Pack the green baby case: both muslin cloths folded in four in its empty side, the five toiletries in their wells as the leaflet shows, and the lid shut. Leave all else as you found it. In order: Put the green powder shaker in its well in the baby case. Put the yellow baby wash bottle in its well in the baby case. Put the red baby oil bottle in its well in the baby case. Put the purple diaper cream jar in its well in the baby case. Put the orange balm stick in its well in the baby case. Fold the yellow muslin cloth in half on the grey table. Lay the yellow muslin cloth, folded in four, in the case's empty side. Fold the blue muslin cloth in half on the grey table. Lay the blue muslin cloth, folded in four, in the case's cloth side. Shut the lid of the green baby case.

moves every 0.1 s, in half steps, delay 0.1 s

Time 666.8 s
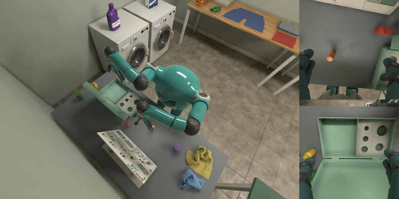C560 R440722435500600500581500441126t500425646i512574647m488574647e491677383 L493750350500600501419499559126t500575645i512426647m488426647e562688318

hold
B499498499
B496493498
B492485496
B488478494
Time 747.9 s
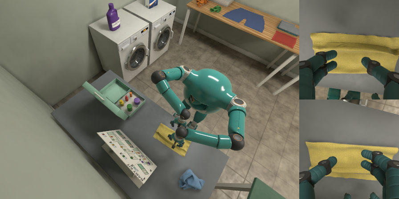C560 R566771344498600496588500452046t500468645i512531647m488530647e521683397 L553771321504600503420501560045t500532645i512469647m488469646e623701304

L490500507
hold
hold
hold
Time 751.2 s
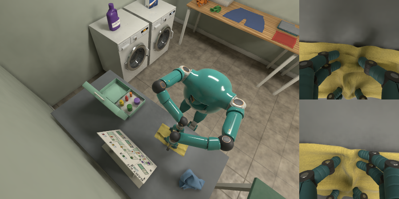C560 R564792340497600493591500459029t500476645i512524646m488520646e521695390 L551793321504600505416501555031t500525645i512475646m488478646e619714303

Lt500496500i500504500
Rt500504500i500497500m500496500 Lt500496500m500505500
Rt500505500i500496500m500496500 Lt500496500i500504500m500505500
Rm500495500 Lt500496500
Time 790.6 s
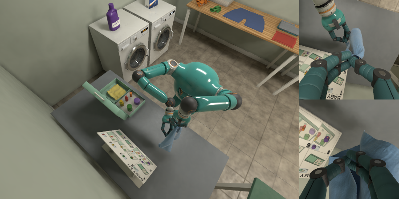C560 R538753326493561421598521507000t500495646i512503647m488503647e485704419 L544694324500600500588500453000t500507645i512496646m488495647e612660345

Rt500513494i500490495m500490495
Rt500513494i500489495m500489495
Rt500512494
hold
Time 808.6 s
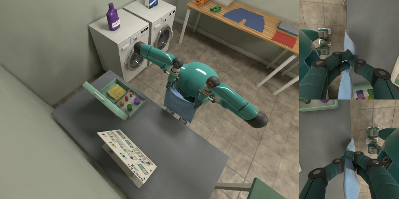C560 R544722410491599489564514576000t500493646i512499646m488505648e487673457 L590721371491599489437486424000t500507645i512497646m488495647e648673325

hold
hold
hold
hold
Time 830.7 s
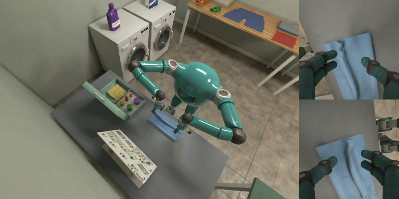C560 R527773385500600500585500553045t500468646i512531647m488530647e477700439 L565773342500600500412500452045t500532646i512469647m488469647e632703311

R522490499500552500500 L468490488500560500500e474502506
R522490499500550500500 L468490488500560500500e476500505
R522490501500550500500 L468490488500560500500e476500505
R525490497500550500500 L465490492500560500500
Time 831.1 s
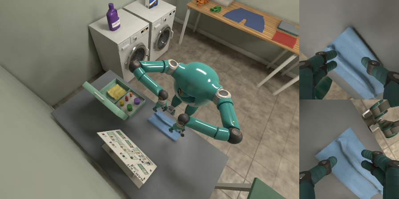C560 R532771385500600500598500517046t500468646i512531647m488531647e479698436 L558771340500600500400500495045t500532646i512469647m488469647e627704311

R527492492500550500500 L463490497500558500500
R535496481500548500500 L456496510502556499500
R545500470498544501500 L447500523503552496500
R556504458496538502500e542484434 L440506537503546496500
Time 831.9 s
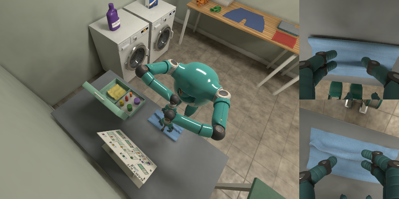C560 R550771373498600497592500461046t500468646i512531647m488531647e500679417 L538771349504600503420501560045t500532646i512469647m488469647e604708319

R509500487498508501500e548454493 L485502511
Re513486500 L495500503500502500500
hold
hold
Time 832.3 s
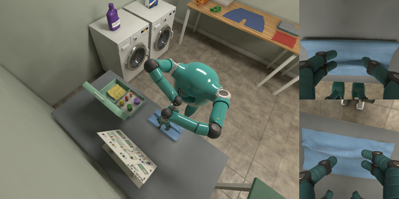C560 R552771371497600496590500456046t500468646i512531647m488531647e506673416 L535771351504600503423501564045t500532646i512469647m488469647e602708320

R484498514500490500500t500505500i500495500m500495500 L517498485498490501500t500495500i500505500m500505500
R465498530502480499500 L537498470497480504500
R449496542504472498500t500505500i500495500m500495500 L553498457497470504500t500495500i500505500m500505500e566486471
R442498550505464497500t500505500i500495500m500495500 L560498454497462504500t500495500i500505500m500505500
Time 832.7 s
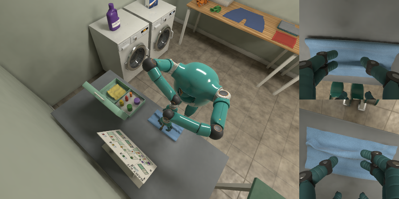C560 R547771375498600496594500465038t500472646i512527647m488527647e499674423 L541771347502600502417501556038t500528646i512473647m488473647e610707316

R442502545505458497500t500501500i500499500m500499500 L559500461497456504500t500498500i500501500m500501500
R447508538504454500500t500505499i500496499m500496499 L555508472496452502500t500496499i500503499m500503499
R458510524503450501500t500502500i500499500m500499500 L546510485496448502500t500498500i500502500m500503500
R468514513500448500500t500506499i500496499m500496499 L536514501498446501500t500496499i500503499
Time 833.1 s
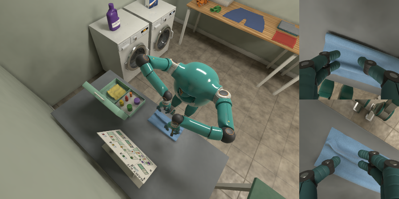C560 R535771384500600499600500496031t500476645i512524646m488524646e489679434 L553772339500600500403500525031t500524645i512476646m488476646e624705312

R474518506500446500500t500501500i500499500m500499500 L530518508500444500500t500493498i500505499m500505499
R478520504500446500500t500505498i500496499m500496499 L527518511500444500500t500499500i500501500m500501500e516496497
R479518503500446500500t500498501i500500501m500500501e488516508 L527518511500442500500t500502501e517494499
R477518502498446501500t500498501e491512509 L528518513500442500500
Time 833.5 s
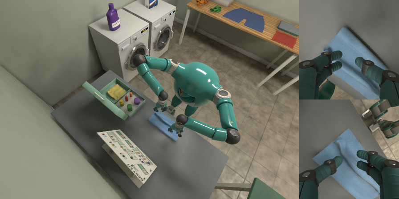C560 R529776386500600500591500540024t500480644i512521646m488521646e485684436 L560776341500600499402500479024t500521645i512479646m488479646e628705311

R477518502498446501500i500501501 L528518513500444500500
R478520504500446500500 L528520513500444500500
R479518503500448500500 L526516512500446500500
R479518503500452500500 L523516511500450500500
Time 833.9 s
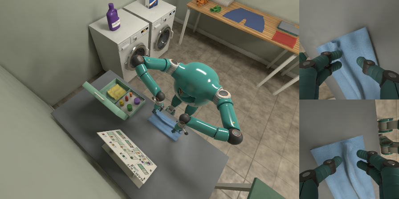C560 R525779386500600500572500570028t500477646i512522647m488522647e482688439 L566779344500600499417499445027t500523646i512479646m488479646e631705310

R483514501498460501500 L520514510500458500500
R487510501498470501500 L514510507500468500500
R494504501500482500500 L508506503500482500500e504494498
hold
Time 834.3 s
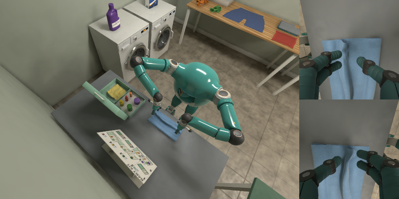C560 R521782386500600500550500587028t500477646i512522647m488522647e480690440 L569782346500600499436499423027t500523646i512479646m488479646e633706310

R500500500
hold
R500502500 L500500500
R500510500 L501510502
R500520500 L503522501
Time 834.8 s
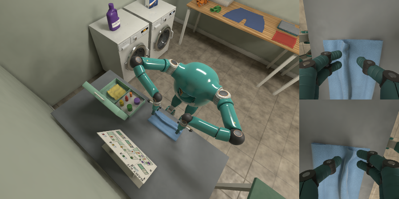C560 R521782386500600500550500587028t500477646i512522647m488522647e480691440 L569782346500600499436499423027t500523646i512479646m488479646e633706310

R498530501e502508486 L503532501
R498534501 L502536499
R498532501 L500534500
R498528501 L500530500
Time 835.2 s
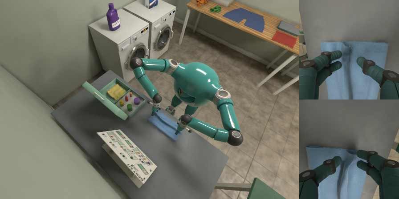C560 R521790387500600500550500587028t500477646i512522647m488522647e480693437 L570790346500600499436500423027t500523646i512479646m488479646e632710309

R500520500 L500522500
R500514500t500496500i500503500m500503500 L500514500t500504500i500495501m500495501
R501506502t500488500i500512500m500512500 L501506502t500513500i500487501m500487501
Rt500484500i500513500m500515500 L503502501t500513500i500485500m500485500
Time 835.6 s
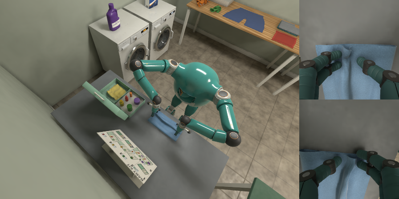C560 R521792387500600500550500587029t500477645i512523647m488523647e480695436 L570793346500600499436499423030t500525646i512478646m488478646e631712309

R502504504t500484500m500515500 L504502503i500485500m500485500
R502504504t500487499m500512499 L505504502i500488500m500488500
R501502506t500490500m500510500 L505502502i500492500m500491500
R501502506i500502500m500508500 L506502504
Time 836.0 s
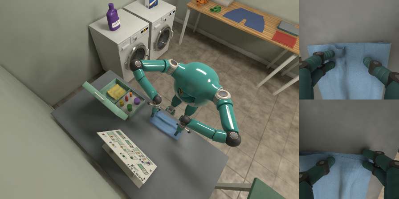C560 R521793387500600500550500587060t500459645i512534647m488538646e480695436 L571793346500600499436500423057t500536646i512462646m488463646e631712309

R503502505t500498500i500499500m500501500 L506502504
R503502505t500507500i500496499m500494500 L506502504t500497499i500501500m500501500
R503502507t500512499i500493499m500490499 L506502504t500493499i500506500m500506500
R502502508t500514499i500492499m500489500 L506502504t500489498i500509500m500510500
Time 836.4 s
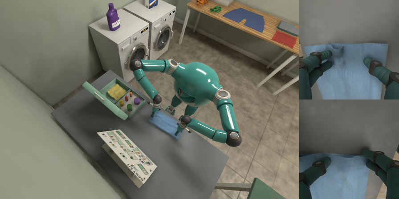C560 R522793388500600499550501587055t500462645i512531646m488536646e480695437 L572793347500600499436500423055t500534645i512462646m488462646e632712309

R501502506t500511499i500493499m500491499 L505502502t500503501i500503501m500503501
R503502505i500495500m500494500 L505502502t500506501
Rt500503500i500496500
R499498503t500501501 L503500501
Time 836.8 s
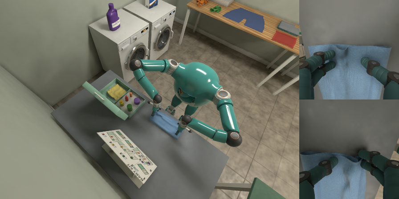C560 R522793389500600499550500587038t500472644i512524645m488528646e479695437 L573793348500600499436500423051t500535646i512466646m488466646e632712309

R499490503 L503492501i500497501m500497501
R501480502i500500501 L503482501i500497500
R502466499i500500501 L501466502i500499500m500499500
R500456500t500492501i500513501m500508501 L500456500
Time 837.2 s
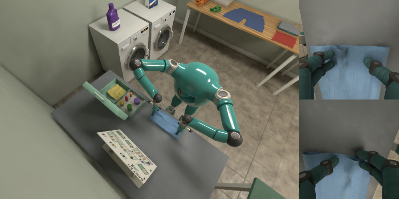C560 R522790390500600500550500587036t500472645i512523646m488527646e480693439 L573790348500600499436500423055t500536646i512464647m488464647e633710309

R500454500t500491501m500509501 L500454500e509468505
R500458500 L500458500
R500476500m500504500 L500476500
L500494500
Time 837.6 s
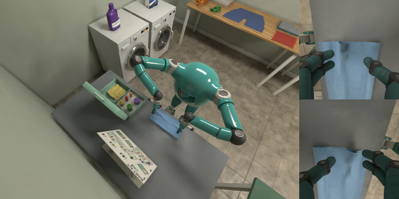C560 R522780390500600500550500587054t500464646i512535647m488535647e480689443 L573781348500600499436499423055t500536646i512464647m488464647e635704310

R499500498
hold
hold
hold
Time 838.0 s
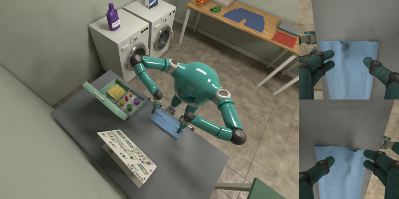C560 R522780390500600500550500587055t500463646i512535647m488536647e480689443 L573781348500600499436499423055t500536646i512464647m488464647e635704310

R505496497500512500500t500501500i500499500m500499500 L494496496500512500500t500499500i500501500m500501500
R512492497500526500500t500505499i500497500m500497500 L486492493500526500500t500495499i500504499m500504499
R516488497500536500500t500504500e513482490 L479486492500538500500t500497500i500504500m500504500
R520484495501544502500 L476484491502548499500t500497500
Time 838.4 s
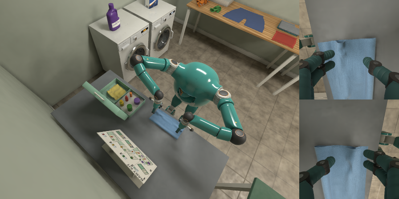C560 R524779389500600500563500577050t500467645i512533647m488534647e481687441 L570779347500600499424499435049t500533645i512467646m488467646e634704310

R522482494501552502500t500507499i500494499m500494499 L475482490502554499500t500493499i500505499m500505499
R523482493500554500500t500502500i500499500m500499500 L473482489500556500500t500498500i500502500m500502500
R523482493502554499500t500499500i500499500m500499500 L470482488500558500500t500501500i500501500m500501500e479494503
R523480493502556499500t500497500 L470482488500558500500t500503501e479494503
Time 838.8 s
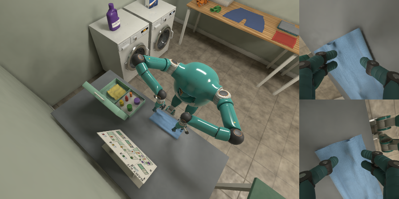C560 R530774388499600500591500542045t500469645i512531646m488531646e485683438 L563774344500600500403500477044t500531645i512469647m488470647e630704311

R523480492500556500500t500498500 L470480488500558500500m500499500e479496503
R524482491500556500500 L471482489500558500500e479502503
R526482490500556500500 L468482493500558500500e476498505
R529486486500554500500 L466486498502556499500
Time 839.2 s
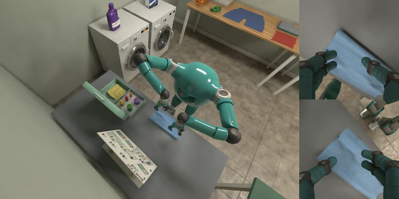C560 R535771386499600500600501507046t500468645i512531646m488531646e489678435 L558771342500600500401500515046t500532646i512469647m488469647e626704312

R538490478497550499500 L456490510502552499500
R548496466496546500500 L448496522503550496500
R555502457495542503500 L443502538505544496500
R558508453495538503500e561482436 L440506546505538496500
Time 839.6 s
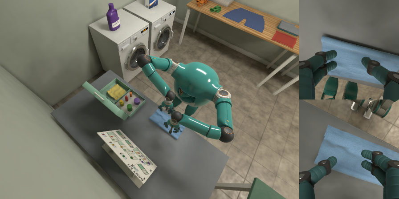C560 R545770379498600497596501472046t500468645i512531646m488531646e497674425 L547770347503600502413501549046t500532646i512469647m488469647e614705315

R553508457494530501500e561480447 L447508543505532497500
R542506467494522501500e572464464 L459506535504524498500
R522502481496512502500e554468483 L478504519502512499500
R506500493e522486496
